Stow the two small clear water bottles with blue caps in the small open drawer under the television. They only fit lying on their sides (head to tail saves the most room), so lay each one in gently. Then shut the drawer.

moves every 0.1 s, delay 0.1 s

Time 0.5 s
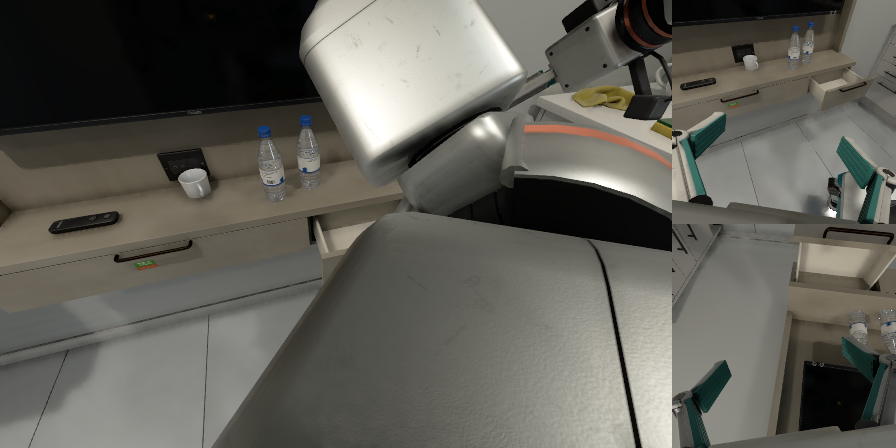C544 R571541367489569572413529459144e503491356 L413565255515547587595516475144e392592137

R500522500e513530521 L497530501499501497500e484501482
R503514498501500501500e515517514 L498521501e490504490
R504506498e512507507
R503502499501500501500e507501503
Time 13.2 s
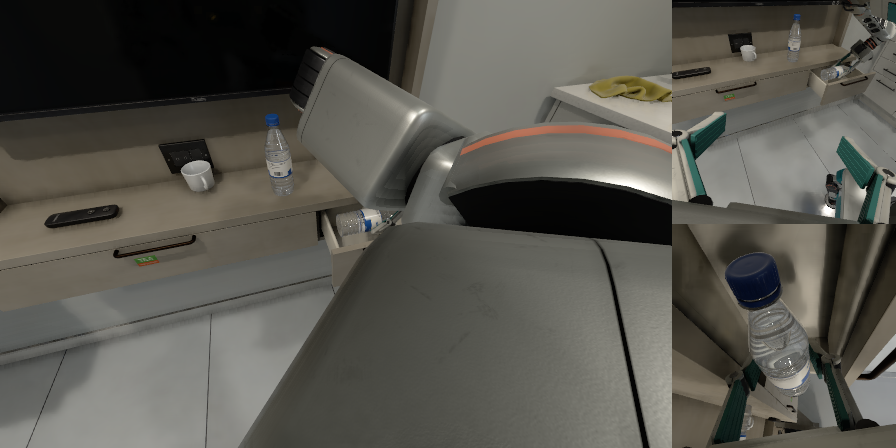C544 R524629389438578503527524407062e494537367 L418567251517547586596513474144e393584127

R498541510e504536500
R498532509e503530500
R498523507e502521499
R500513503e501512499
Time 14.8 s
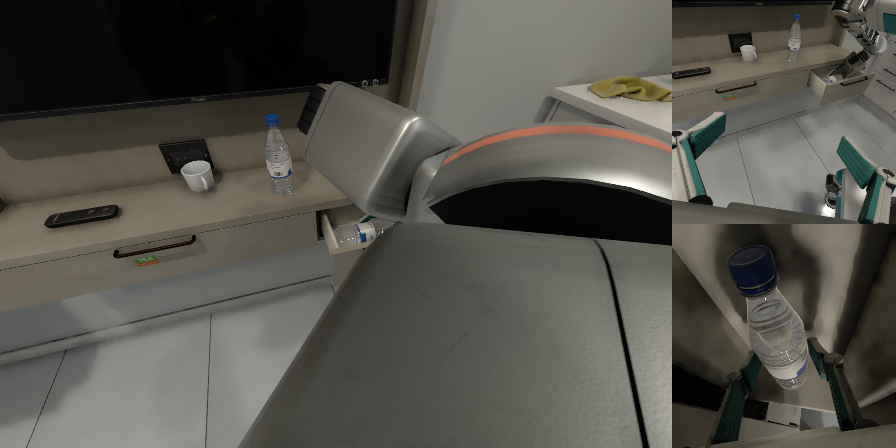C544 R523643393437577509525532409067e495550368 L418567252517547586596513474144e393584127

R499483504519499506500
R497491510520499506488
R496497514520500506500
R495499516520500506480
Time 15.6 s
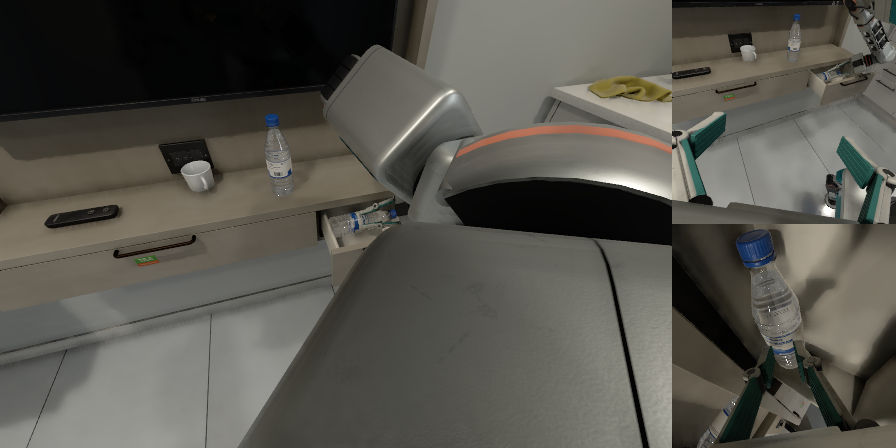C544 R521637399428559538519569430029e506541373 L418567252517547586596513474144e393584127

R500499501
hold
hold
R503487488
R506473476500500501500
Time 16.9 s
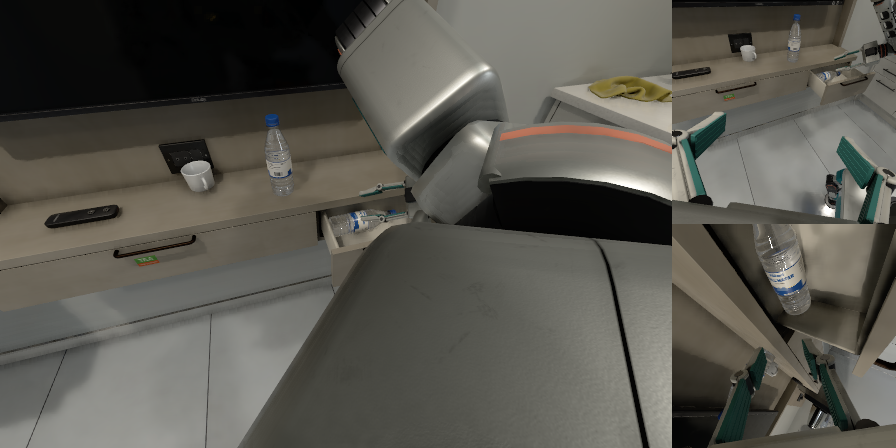C544 R518614387421548538503564424058e512521372 L418567252517547586596513474144e393584127

R473477507488506520500
R473477507488506519510
R474477507488506519500
R474477507489506519509
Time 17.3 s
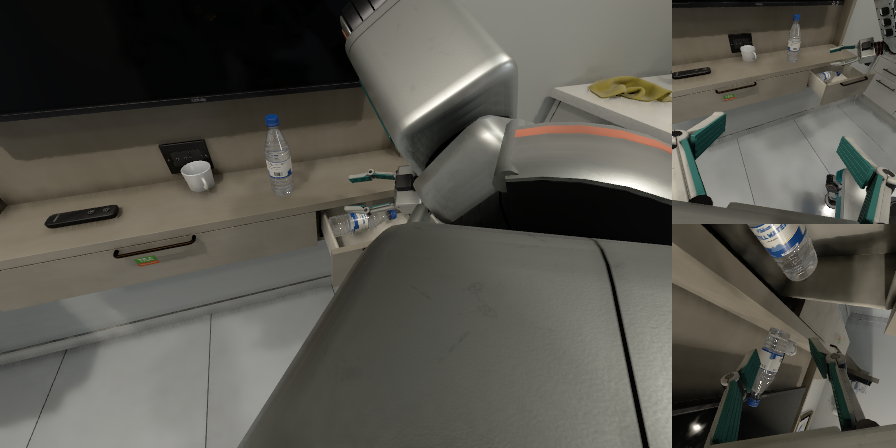C544 R510607389415537538486553417071e514516371 L418567252517547586596513474144e393584127

R474476507489506519500e506485497
R474476508488506519510e510484497
R474476507488506519500e510485497
R475478507488506518509e508486497
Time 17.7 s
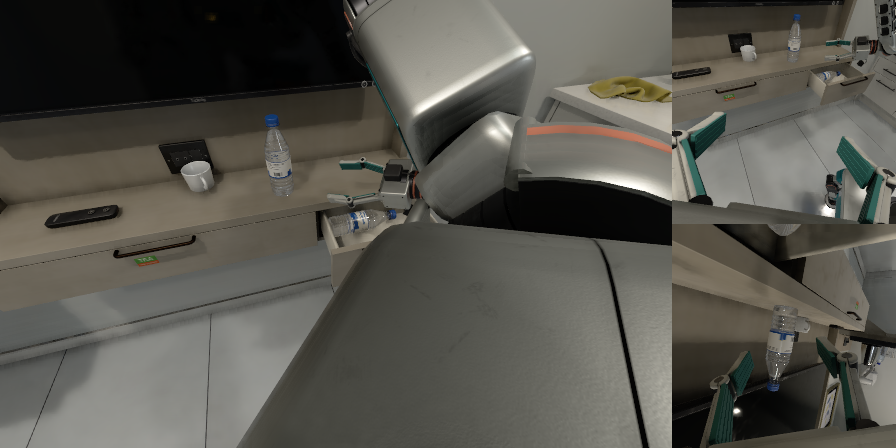C544 R499598392411521541467534412095e515512370 L417567252517547586596513474144e393584127

R475478507488507518500e506489497
R475477507489506518506e506489497
R477479507490506517500e502490497
R481482506492505514500
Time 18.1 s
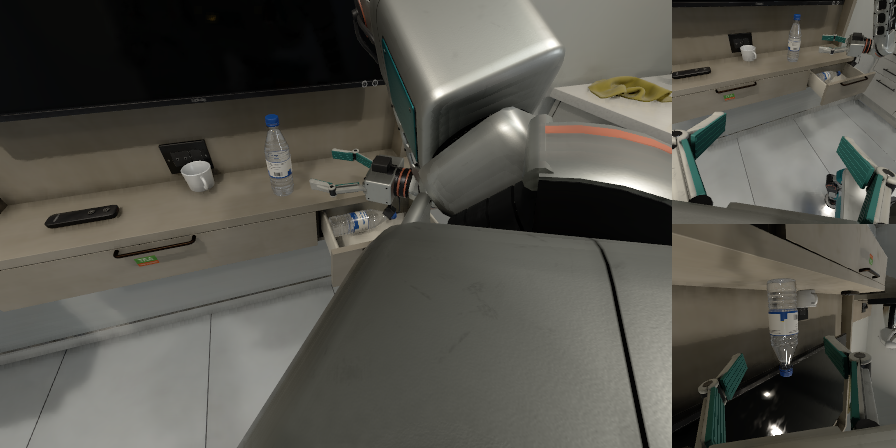C544 R491590394411508545456513411110e517507369 L418567252517547586596513474144e393584127

R488489503494503509500
hold
hold
hold
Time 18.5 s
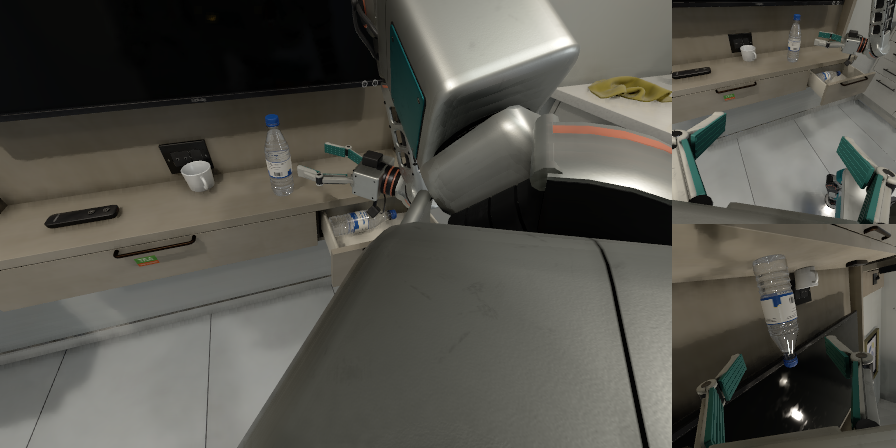C544 R486586396413500549451500413110e517506368 L418567252517547586596513474144e393584127

R488506509500495500500
R476513518500489500500
R464520527500484500500
R460522529500483500489
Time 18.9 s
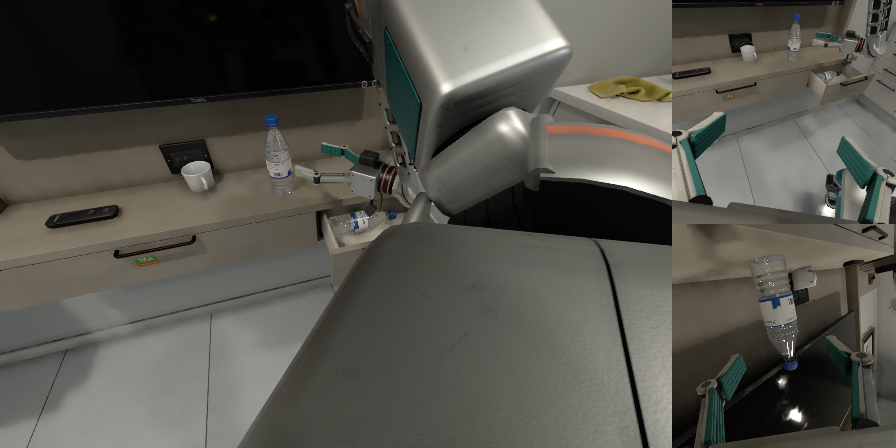C544 R484587397412500547453500412110e513508368 L418567252517547586596513474144e393584127

R458520526500487500500
R458517520500492500474e460528491
R461511514e463521488
R468506510e468513487
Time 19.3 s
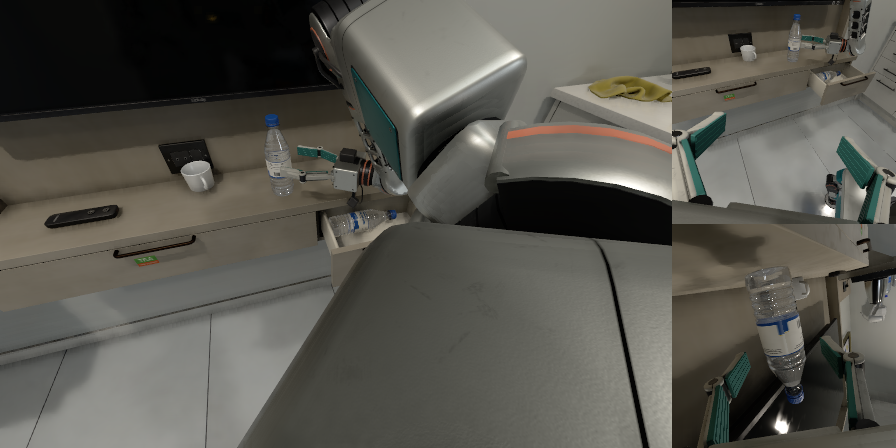C544 R469594407404499529471500404087e501519367 L418567252517547586596513474144e393584127

R480501506
hold
R497500501
R500500500500500499460
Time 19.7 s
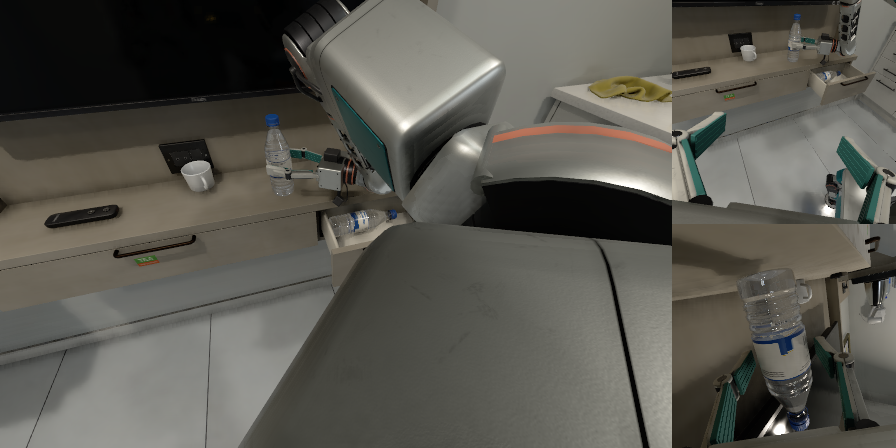C544 R461595410404499528472500404084e493522364 L418567251517547586596513474144e393584127

R500500500500500499460
R500500500500500500460
hold
R500500500500500500460
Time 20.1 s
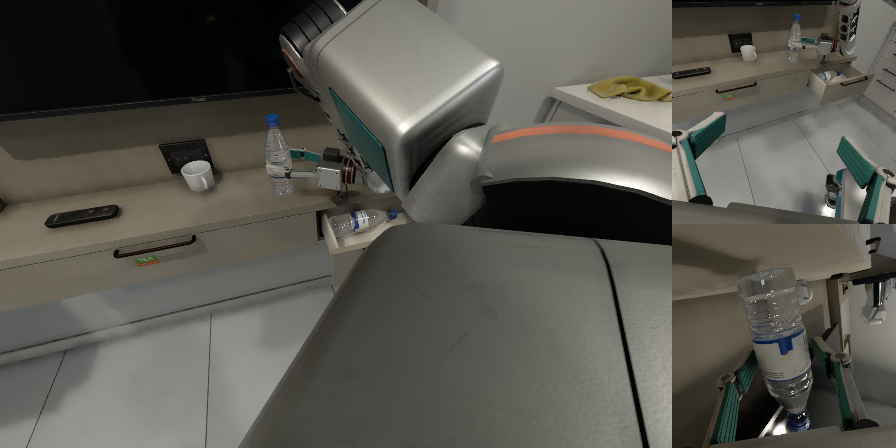C544 R461595410404500528472500404068e492522364 L418567251517547586596513474144e393584127

R500500500500500500490
R500500500500500500490
R500500500500500500490
hold
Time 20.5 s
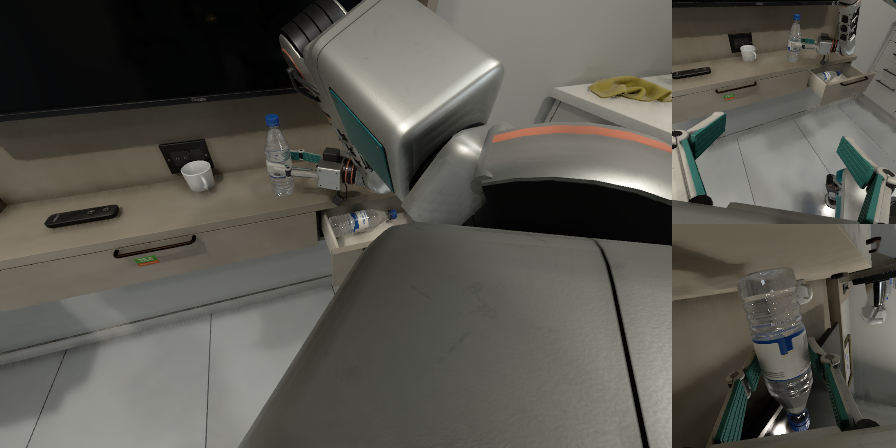C544 R461595410404500528472500404061e492522364 L418567251517547586596513474144e393584127

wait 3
R502494498
R504488496500499499500
R505486496
R503489497500499499500
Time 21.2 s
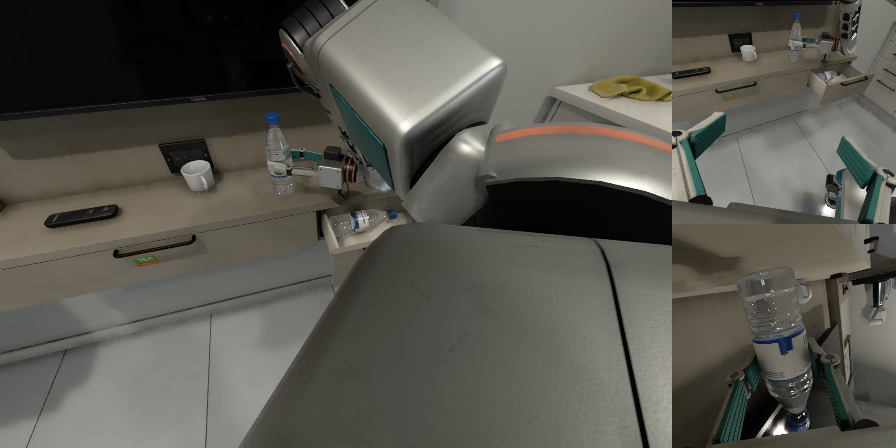C544 R462593409404501528472500404061e493521363 L418567251517547586596513474144e393584127

R503494498500500499500
R504496498500500498500
R515492492500498494500
R526490485500496488500
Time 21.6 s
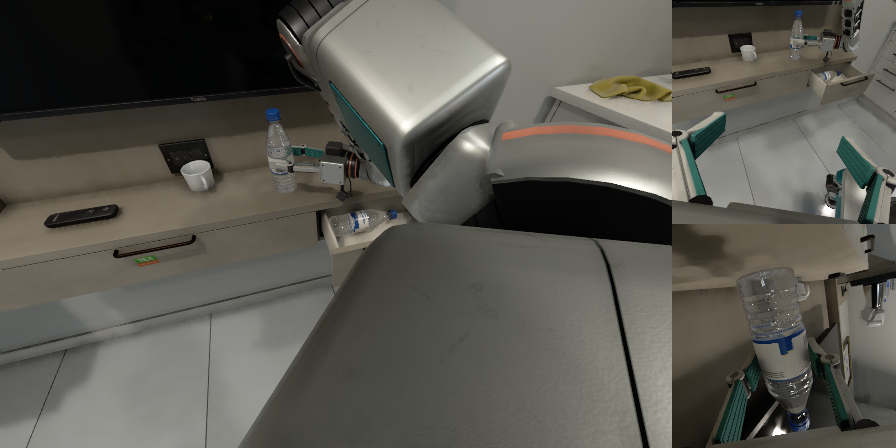C544 R463591408404503527473500404061e493518362 L418567251517547586596513474144e393584127

R538492476500494483500
R544496468500493480500
R547500463499492478500e506472490
R548501460499492478500
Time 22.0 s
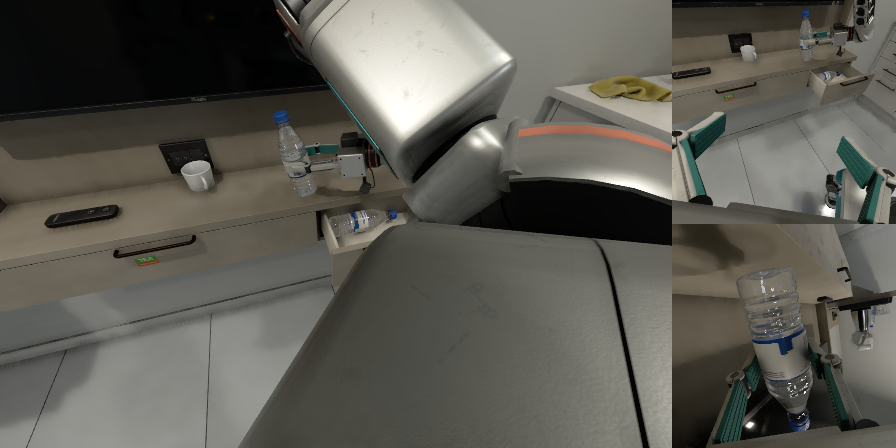C544 R476589400405523521480505402061e493510359 L418567251517547586596513474144e393584127

R549502460499492478500
R549502459499492477500
R549503459498492477500
R549503459498492477500e491487486
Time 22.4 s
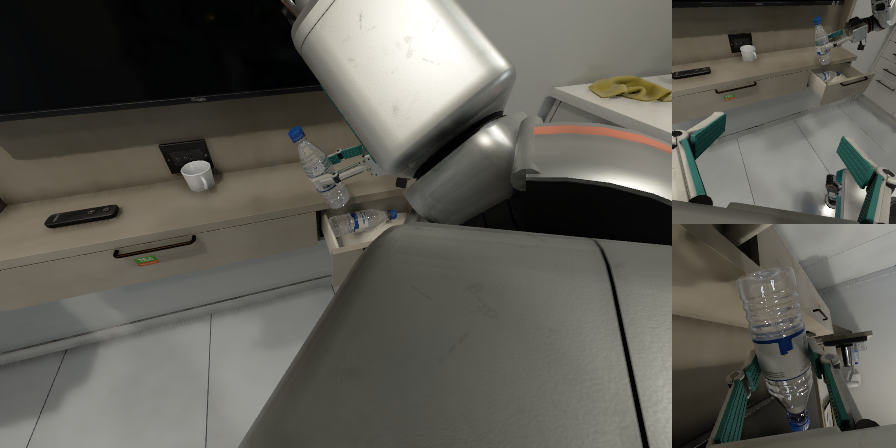C544 R490590388412545514488508401061e493502355 L418567251517547586596513474144e393584127

R550502459498492477500e491490487
R550502461499492477500e489493487
R548504465499492477500e485502489
R546506473498492477500e480509491
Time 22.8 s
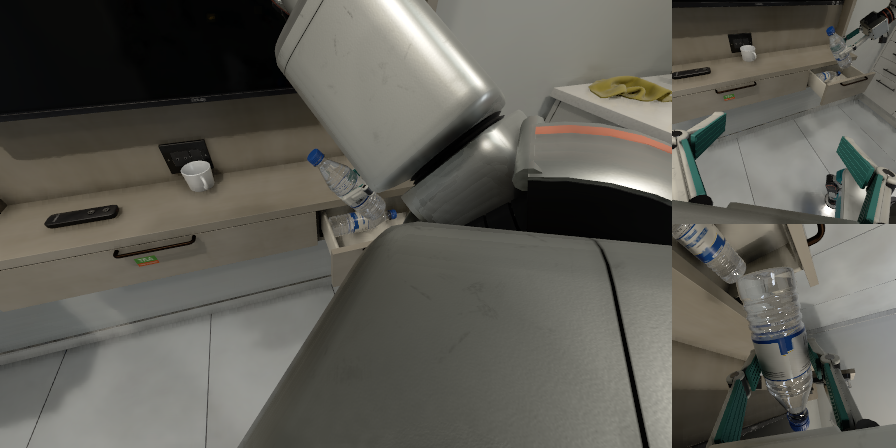C544 R508591373428570505501507400061e489498351 L418567252517547586596513474144e393584127

R543510484498492476500e478518493
R540514496498492476500
R535518511499491476500
R532521523499492476500
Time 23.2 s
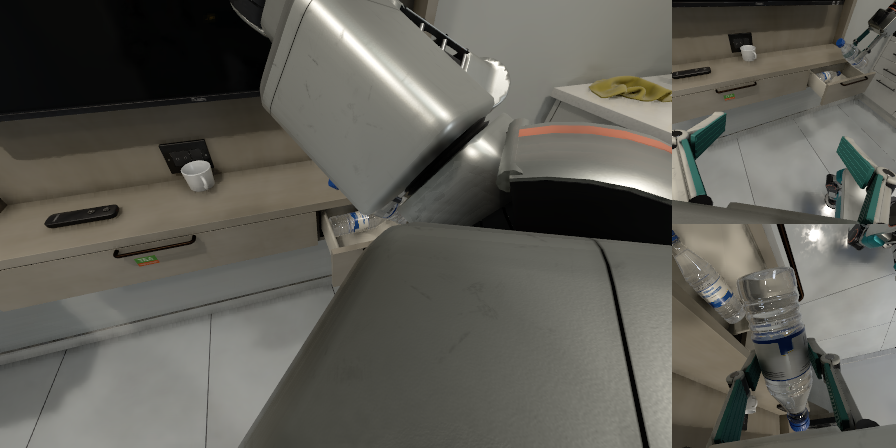C544 R521594368446584498510504401061e483503348 L418567251517547586596513474144e393584127

R528525536499492476500
R525527544499492476500e479564503
R524529548499492476500e485566503
R523529549500493477500e490565502
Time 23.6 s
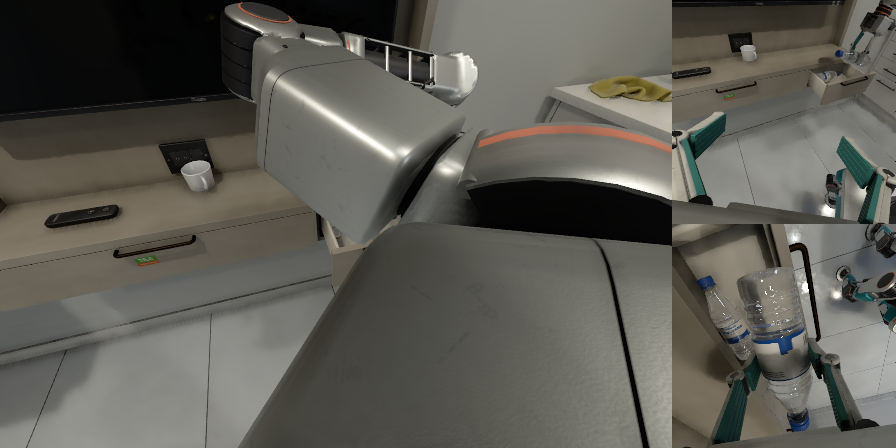C544 R531602378472596492520498402061e474522349 L418567251517547586596513474144e393584127

R521526545500493479500e495560502
R518522538501494482500e498551501
R512514525501496488500e500534500
Re500517500
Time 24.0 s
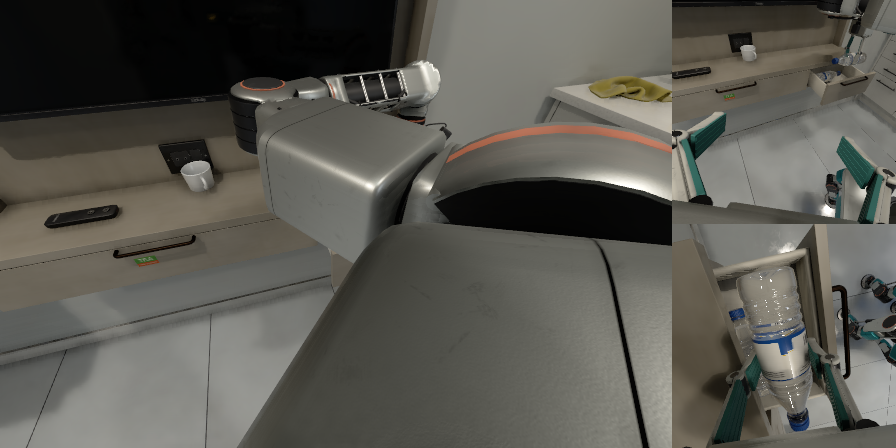C544 R538613394499599489527490404061e472542350 L418567252517547586596513474144e393584127

hold
hold
hold
hold
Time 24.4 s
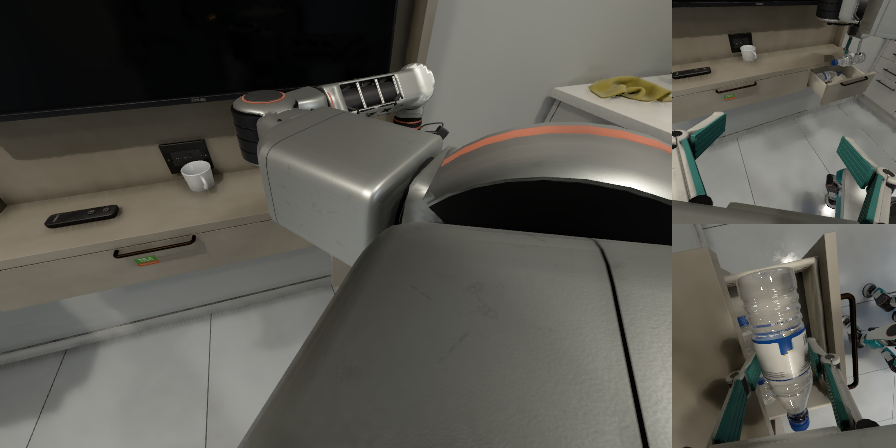C544 R539614396502600490527490404061e472546350 L418567252517547586596513474144e393584127

R501516499
R501534497
R502550495e501540495
R502554495500500499500e502542493
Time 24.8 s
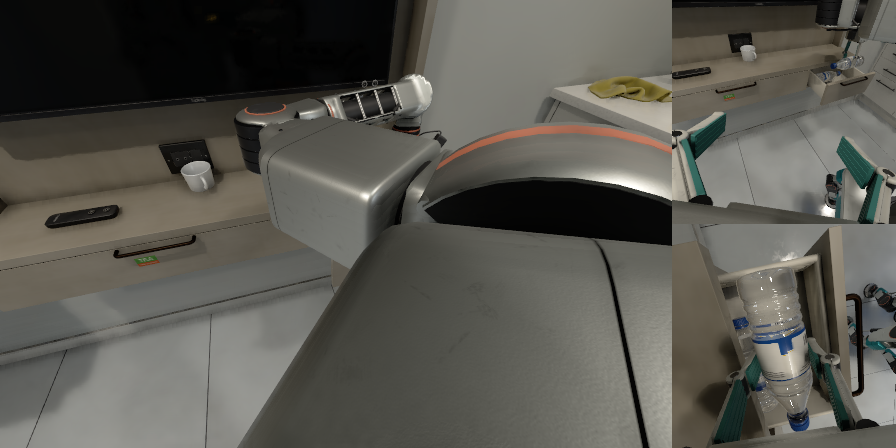C544 R540619396502599490527490404061e472550350 L418567252517547586596513474144e393584127

R502554494e504542492
R502553494e505542491
R501545495e505536491
R501533496e504527493
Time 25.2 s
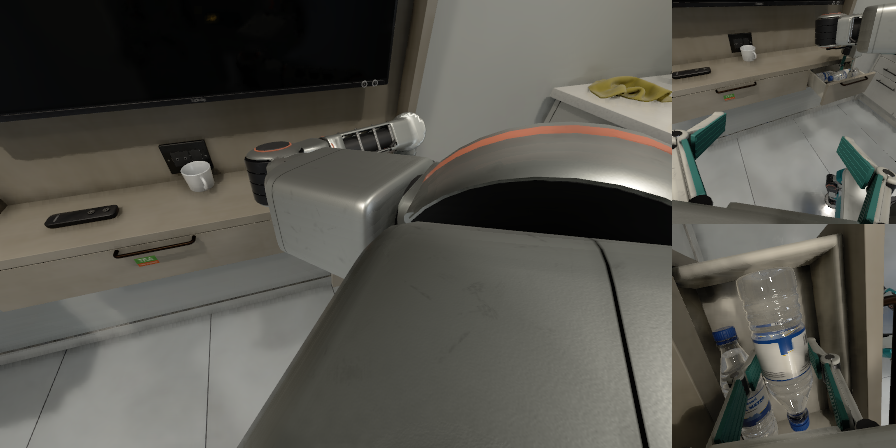C544 R540640394503599490527489404061e473565348 L418567252517547586596513474144e393584127

R500519498e503516495
R500511499500500500510e501508498
R500505500
hold
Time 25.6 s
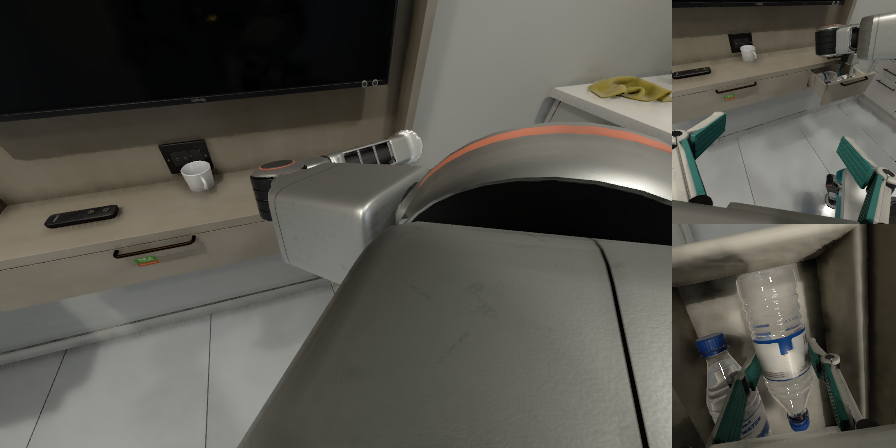C544 R540647393503599490527490404061e474573346 L418567252517547586596513474144e393584127

hold
hold
hold
hold
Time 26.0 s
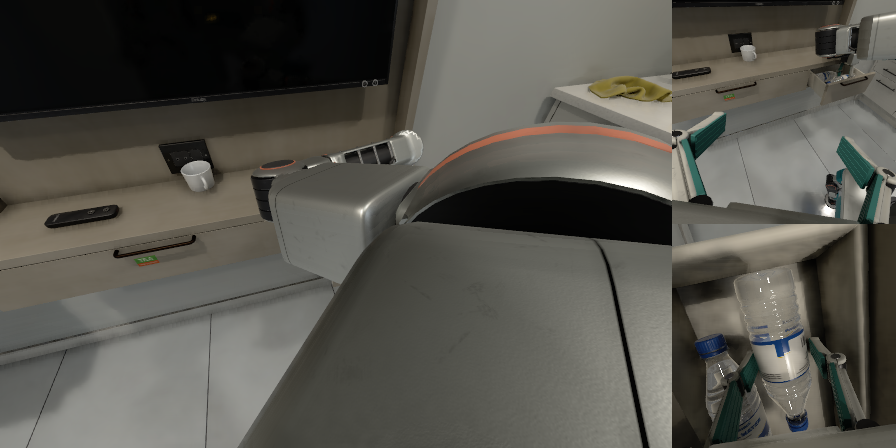C544 R541647393503599490527489404071e475573346 L418567252517547586596513474144e393584127

hold
hold
hold
hold
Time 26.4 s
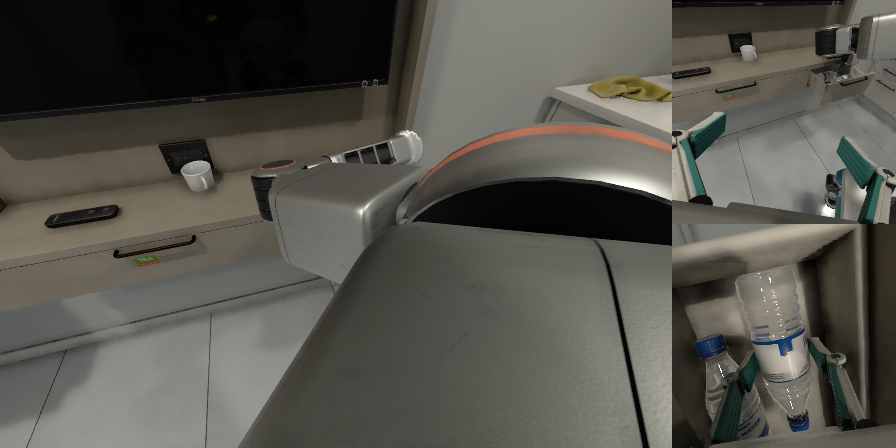C544 R541647393503599490527489404071e475573346 L418567252517547586596513474144e393584127

hold
hold
R500497500
R500486500
R500471500
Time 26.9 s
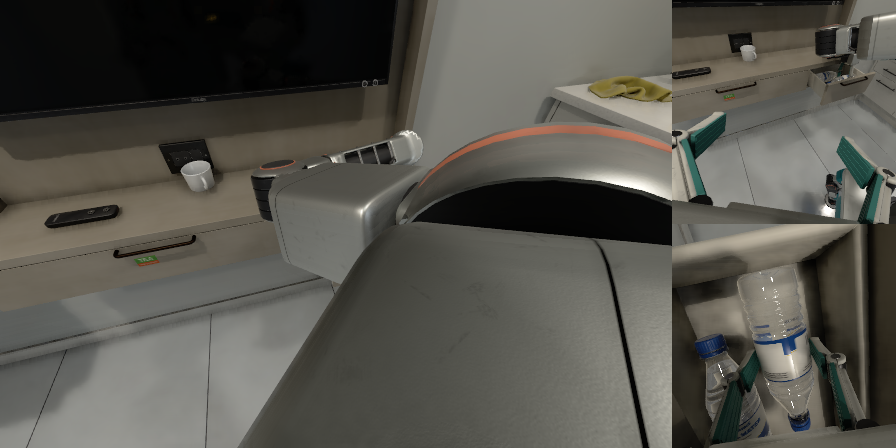C544 R541647393503599490527489404071e475572346 L418567252517547586596513474144e393584127

R499453499501500501500
R499440496501500503500e493448509
R499436485501500507500e495434511
R499440471501500512474
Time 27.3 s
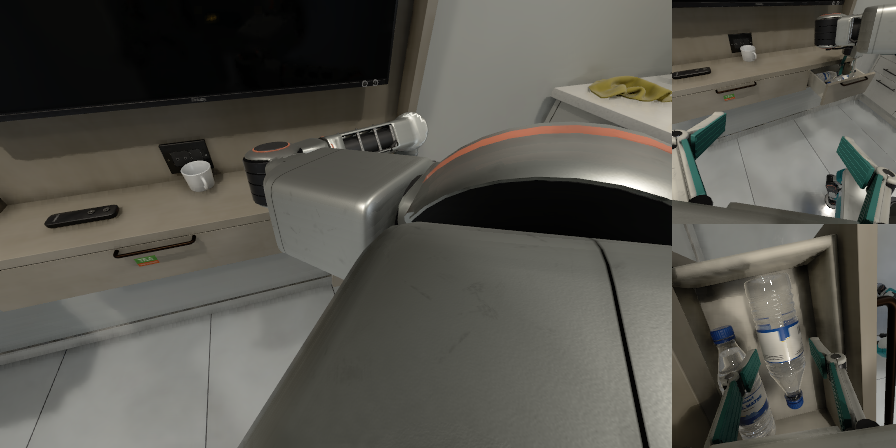C544 R540634393502600491527491404071e472563348 L418567252517547586596513474144e393584127

R501455453502500516500
R502472441502500517460
R503487432502500517460e519446515
R504496429501500517460
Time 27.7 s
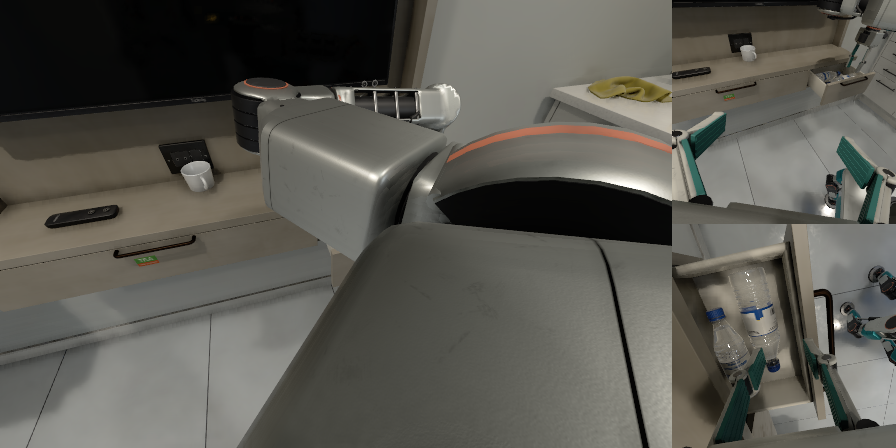C544 R540617380486599495528499404043e473540351 L418567252517547586596513474144e393584127

R504506431501500516475
R503515437501500516500
R500530458501500513500
R498540482501499510500e537514527
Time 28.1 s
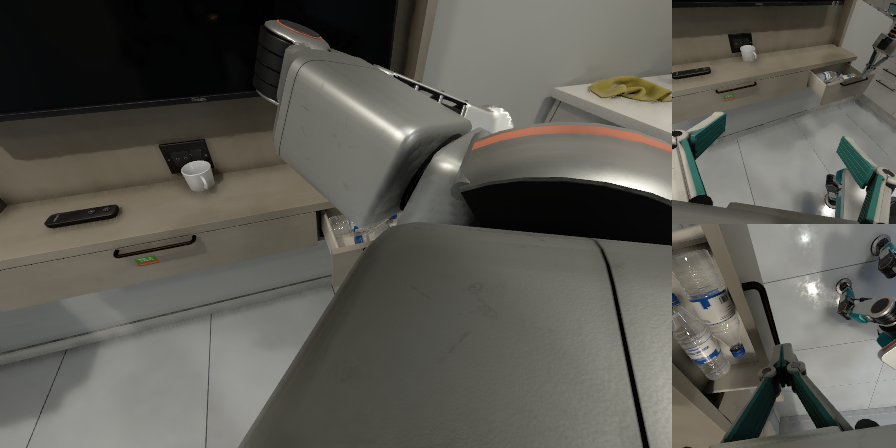C544 R542617360470595497528506404000e484526359 L418567251517547586596513474144e393584127

R495536505500499506500
R493523521
R490510533
R488503542500500500500
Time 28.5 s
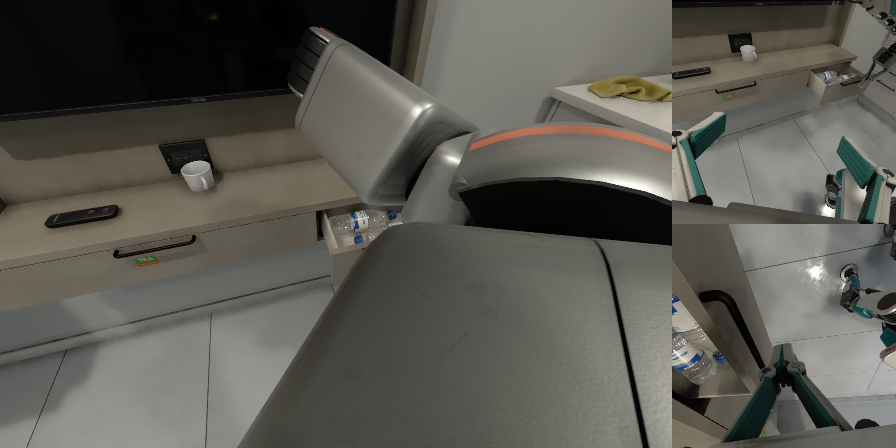C544 R540629355459591498527510404000e493531366 L418567252517547586596513474144e393584127

R486501549
R484500558
R483500560e489507494
R483500560
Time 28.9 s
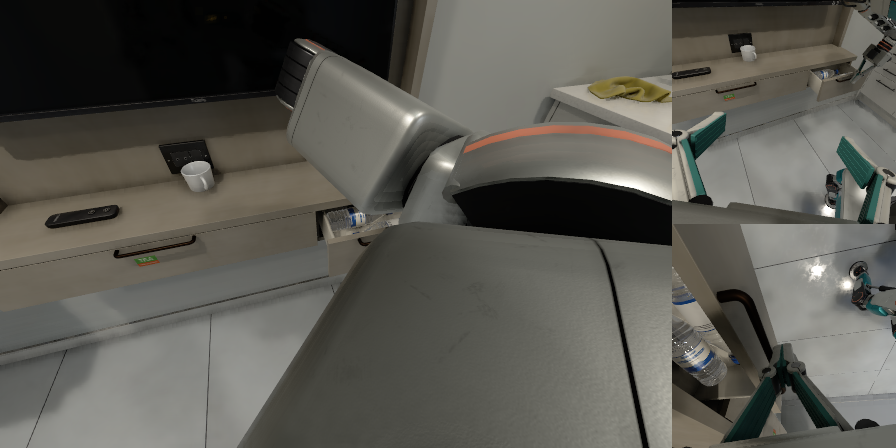C544 R536630370458591497527510404000e488534363 L418567252517547586596513474144e393584127

R483500557
R485500553
R488500543
R491500533
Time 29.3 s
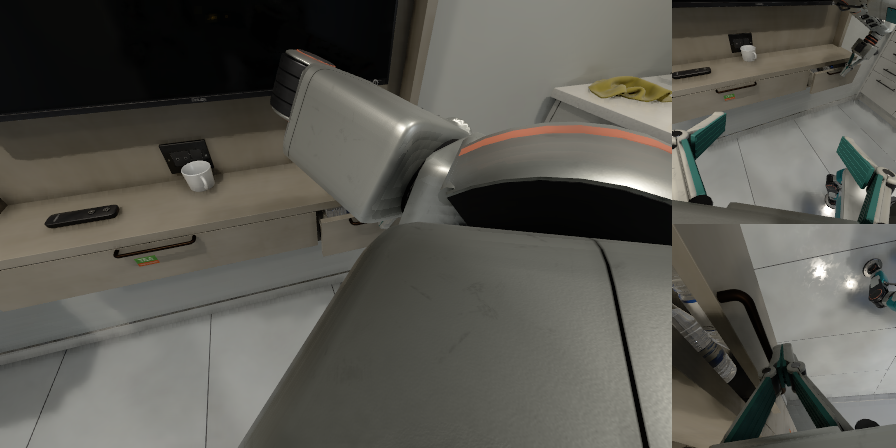C544 R531630388459591497528509404000e486537362 L418567251517547586596513474144e393584127

R493500526
R493500522
R495500516
R497500510
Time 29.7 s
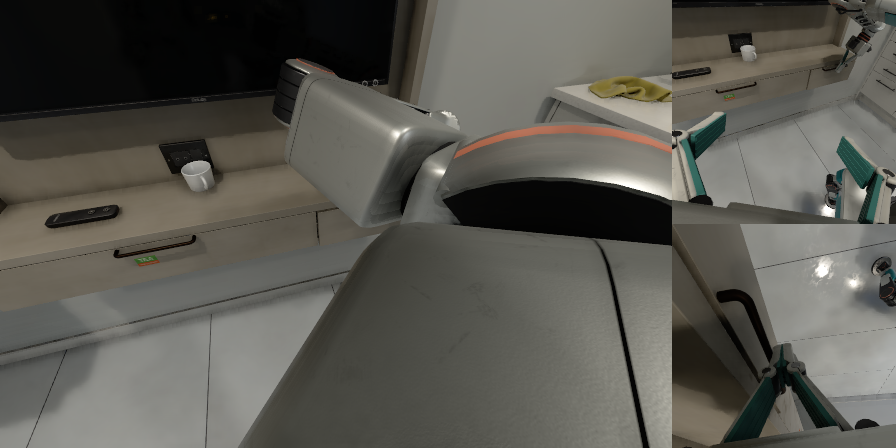C544 R529630398459591497527509404000e486539363 L418567251517547586596513474144e393584127

hold
hold
hold
hold
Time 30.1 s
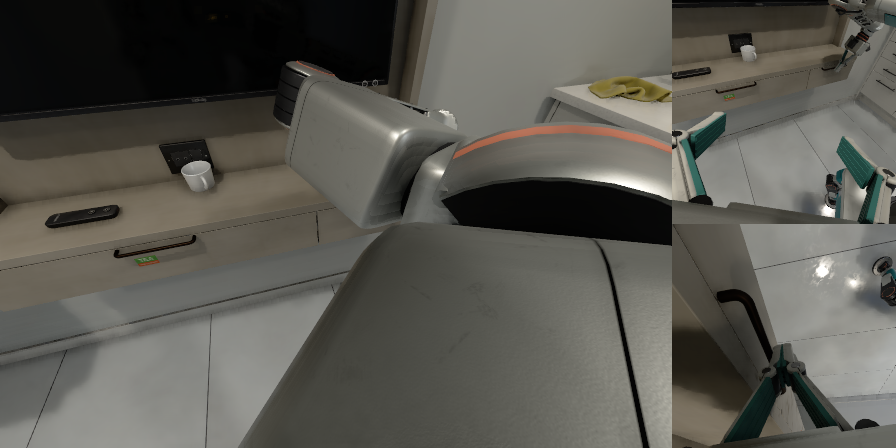C544 R528630399459591497527509404000e486540363 L418567252517547586596513474144e393584127

hold
R502497493501500501514
R505492482501500501540e499484498
R508478473501500500540e498472496
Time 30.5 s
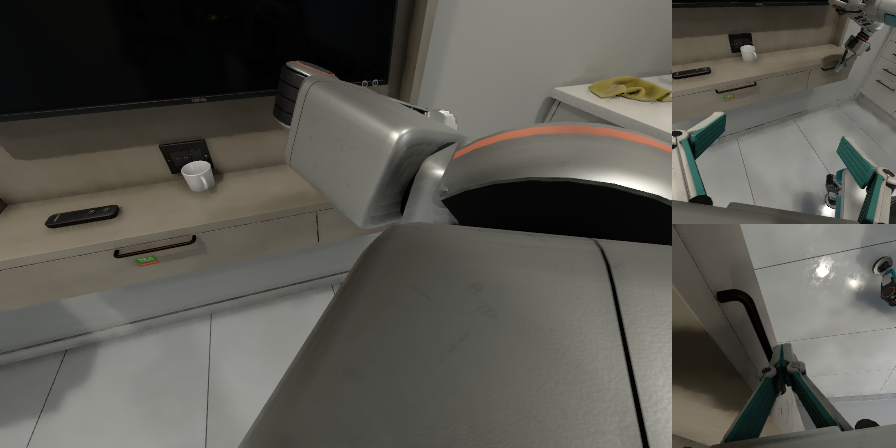C544 R528630398459591497527510404000e486540363 L418567252517547586596513474144e393584127

R509464471501500500540
R506453478500500500540
R505449483500500500540
R504452486499500500538
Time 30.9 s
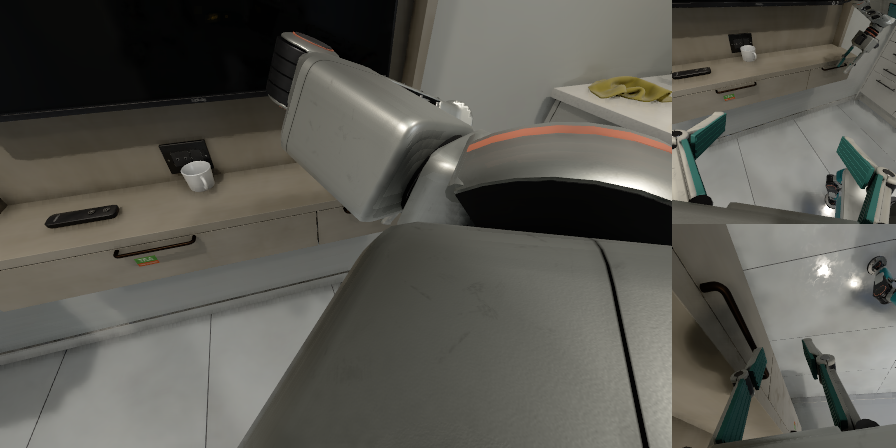C544 R531620390458591499527511404063e486529361 L418567252517547586596513474144e393584127

R503460489e501464490
R502475493
hold
hold
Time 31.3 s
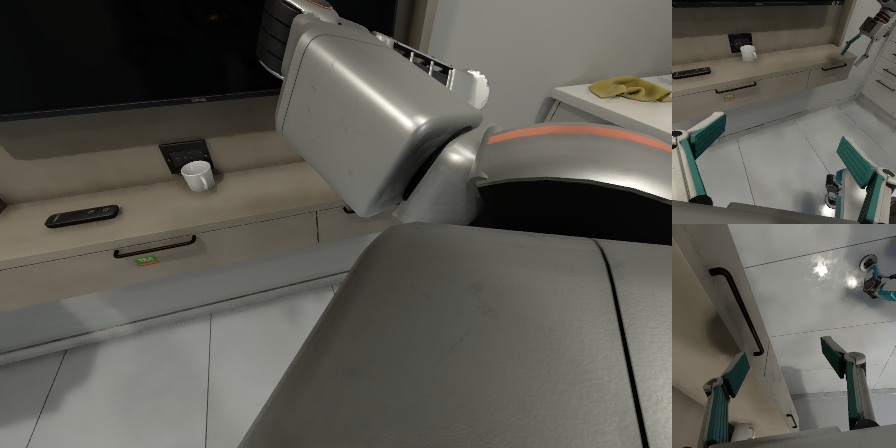C544 R532607386459591499527511404100e485517358 L418567252517547586596513474144e393584127

R500499500
hold
hold
hold
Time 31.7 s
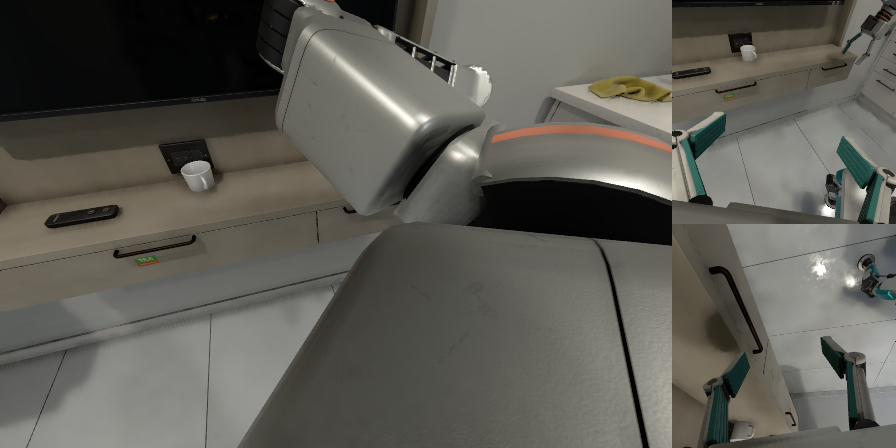C544 R532605385458591498527510404100e486516357 L418567252517547586596513474144e393584127

hold
hold
hold
hold
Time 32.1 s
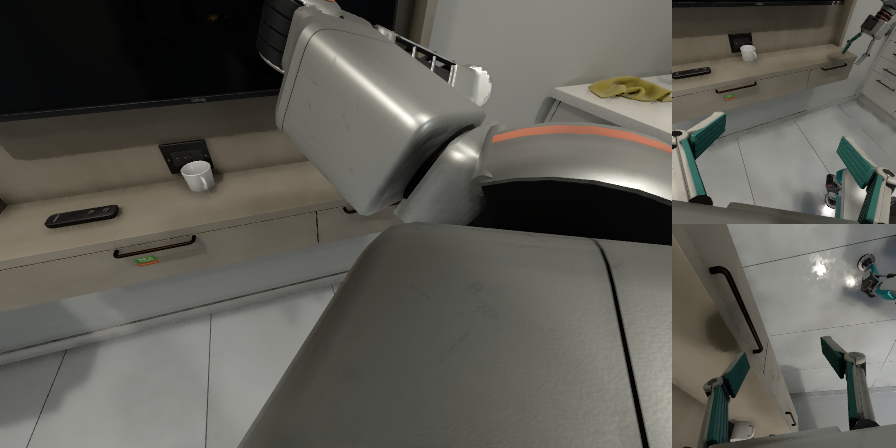C544 R532605385458591498527510404100e486516357 L418567252517547586596513474144e393584127

hold
hold
hold
hold
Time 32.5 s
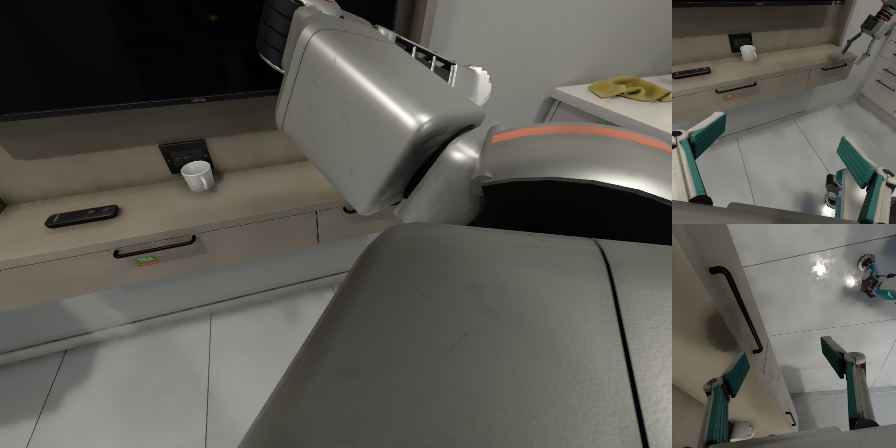C544 R532605385458591498527510404100e486516357 L418567252517547586596513474144e393584127

hold
hold
hold
hold
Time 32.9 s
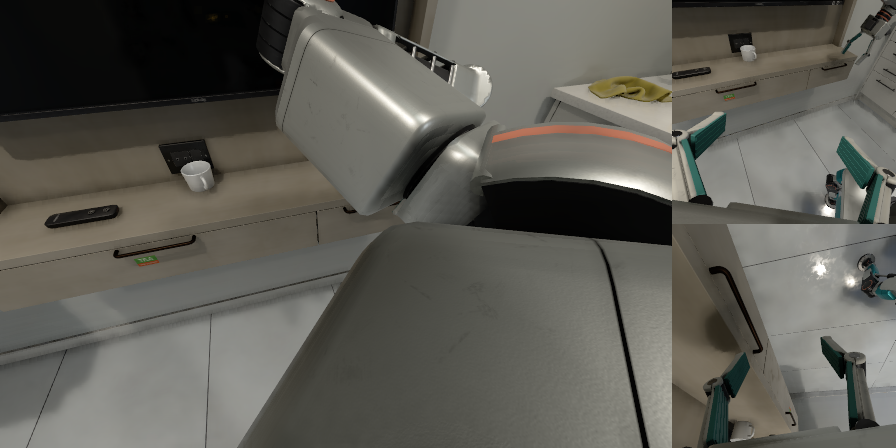C544 R532605385458591498527510404100e486516357 L418567252517547586596513474144e393584127

hold
hold
hold
hold
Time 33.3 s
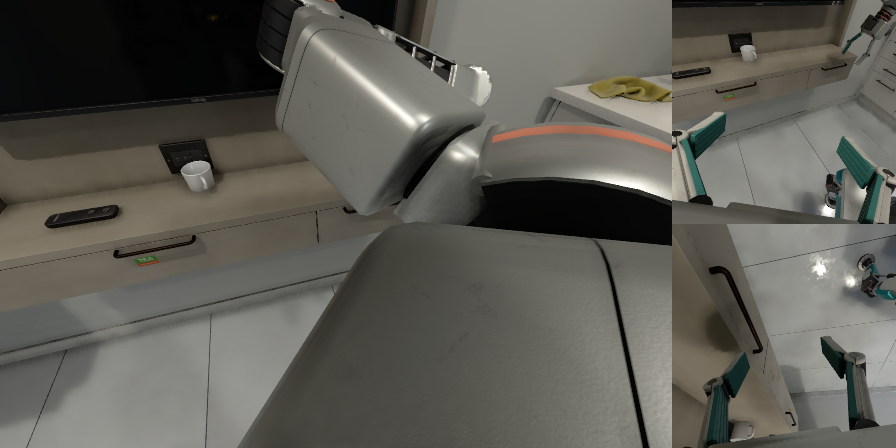C544 R532605385458591498527510404100e486516357 L418567252517547586596513474144e393584127

done
